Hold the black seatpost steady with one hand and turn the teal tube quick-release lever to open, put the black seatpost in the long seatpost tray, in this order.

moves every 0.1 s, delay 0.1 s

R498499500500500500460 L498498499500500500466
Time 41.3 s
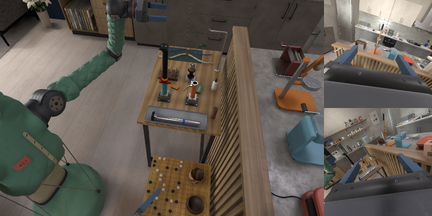C552 R509649285564507576575518436110e399742215 L504608473600507498498496400110e415707535

R498501506499499498460 L498501501500500501500
R498505514497498496460 L496505500500501504500
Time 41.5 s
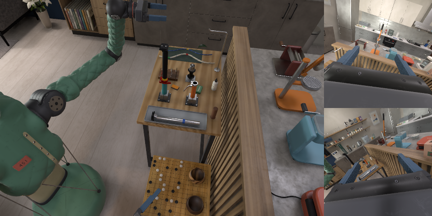C552 R509650286564507577575516436087e400743215 L504609473600508498498496400080e415708535

R498511527495497493460 L493512501501502507500
R498517542492496489471 L491518503501502510500
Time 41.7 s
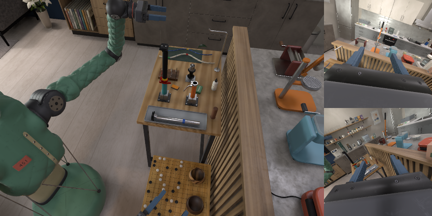C552 R509651290563507577576512437059e400743216 L503610473599511497498496400076e415708535

R498522552490494486500 L490525504501503514500
R497522555490494485500 L488531505501504517500
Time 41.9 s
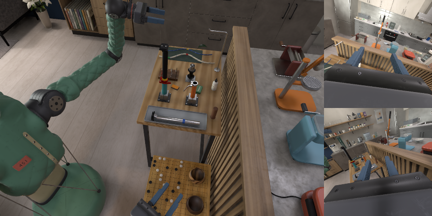C552 R509656300561507579579501439040e401746219 L502615474598520496496497400076e415710535

R497524557490493484500e512521530 L485535506502504518500
R497524557491493484500e512520531 L484537506503504517500
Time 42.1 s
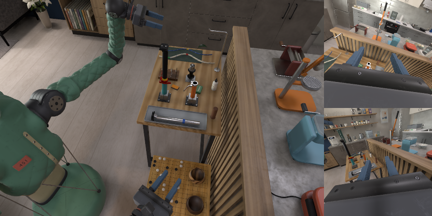C552 R509661313558506582581487444040e403750224 L499623476594533493493497400076e416712534

R497523557491494484500e511517530 L484538506502505516500
R497524556491494484500e511516530 L483537507502505513500
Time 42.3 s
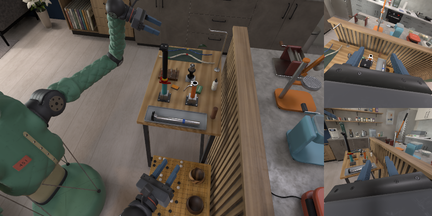C552 R508667326554505584582473449040e406754230 L496632477589544490490498401076e416716533

R497523556491494484500e511515531 L484536506502505510500e496531494
R497523556492494484500 L485536506502505507500e486531499
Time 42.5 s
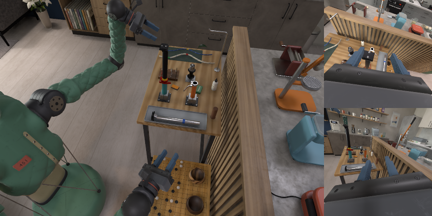C552 R508673338551505586580459455040e408758237 L493641479585552488486498401076e417722532

R497524557492494484500 L484536507502505505500e479533501
R497524556492494484500 L485535507501505502500e476536500
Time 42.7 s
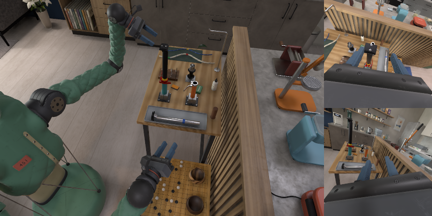C552 R508678351547504588576447462040e410761243 L490649480582556485483499402076e414729531

R497523556493494483500 L487535505500505501500e471536500
R497523556493494483500 L490536505500504501500e467534501
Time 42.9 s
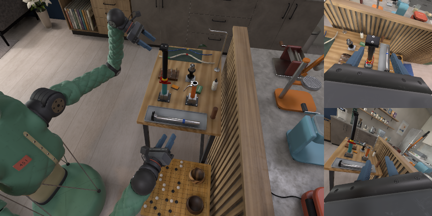C552 R508684364544504590570436469040e412763249 L487657482580557482479499402076e409737531

R497524556493494483500 L494536504501504500500e465531501
R497524557494494483500 L499538502501504500500e470532497
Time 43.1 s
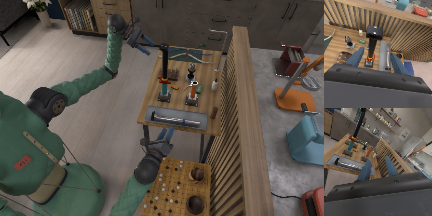C552 R507689377540503592562425476040e414765256 L485666483580557480476499403076e402744531

R498522556495495483500 L505532500500503500500e481528493
R498523558494495483500 L511527497500503500500
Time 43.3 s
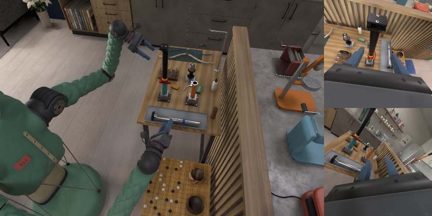C552 R507695389536502593553417482040e415767263 L486674484579557478473500404076e396751531

R498522558495495483500 L512519496
R498521557496495484500 L510510496
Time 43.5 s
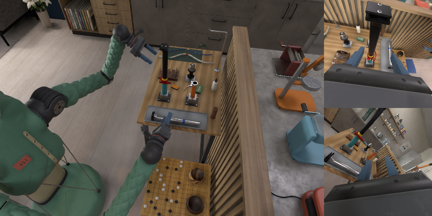C552 R507701405532501595539409488040e418768275 L489681483578557476471500404076e392757529

R498522558496495484500 L506503496
R499520557496495484500e507501545 L501499498
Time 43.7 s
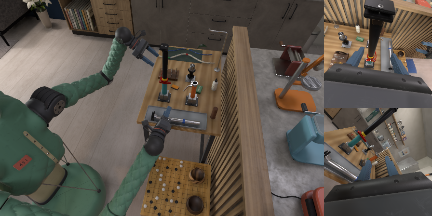C552 R507705415529501596531405491040e419769279 L491682483578557476471500404076e392757529

R500519557496496485500e506500548
R500517557497496486500e505498549
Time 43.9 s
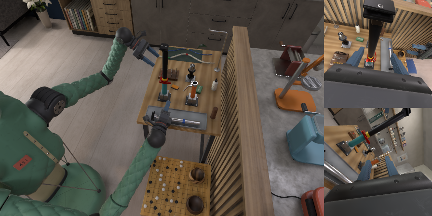C552 R507710428525500597520402495040e420769288 L491682482578557476471500404076e392757529

R501515556497497487500e506493546
R502513555498497489500e511482538
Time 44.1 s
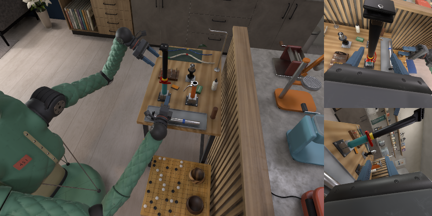C552 R508715444522500598507400499040e422768303 L491682482578557476471500404076e393757529

R502508546499498493500e513477529
R503502530499500497500e512478518
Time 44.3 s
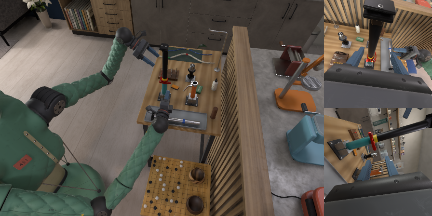C552 R508717453520500598502400499040e423765307 L491682482579557476471500404076e393757529

R502500517e509484511
Re504493507
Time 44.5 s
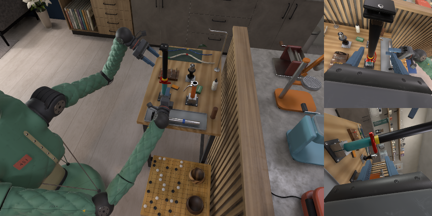C552 R509718459520500598500400500040e426761310 L491682482578557476471500404076e393757529

hold
hold
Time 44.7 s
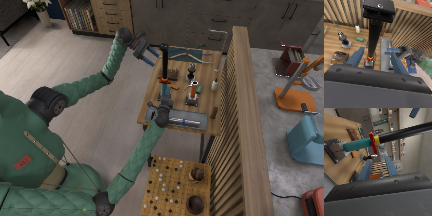C552 R510718460520500598500400500040e427759310 L491682482579557476471500404076e393756529

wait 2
R498497499
R498496498 L498497498
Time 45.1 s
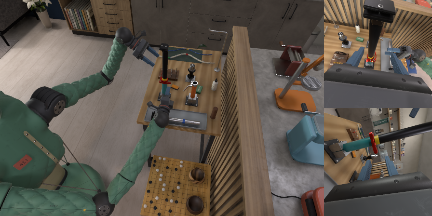C552 R510718460520500598500400500040e427759310 L491682482579557476471500404076e393757529

L497496498
R498497499
